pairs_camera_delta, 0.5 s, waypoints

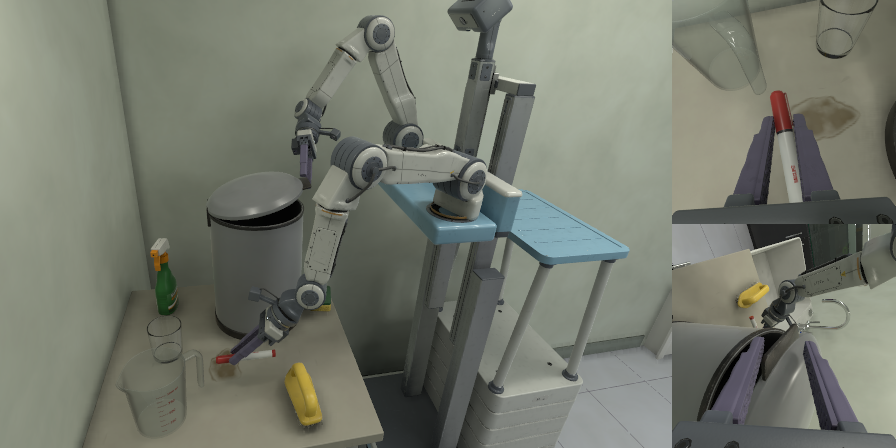R -80 -120 1100, 1 85 -52, -16 -51 -84, 42. L -231 302 961, -73 65 23, -11 -44 89, 19. Camera 792, 6 -90 -43

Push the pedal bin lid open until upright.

R: position x=-49 y=-91 z=-59 rotation rx=+2.1 ry=+23.3 rz=-12.4 grip=-1 | L: position x=+9 y=-115 z=-32 rotation rx=+0.1 ry=-0.3 rz=-0.2 grip=-19
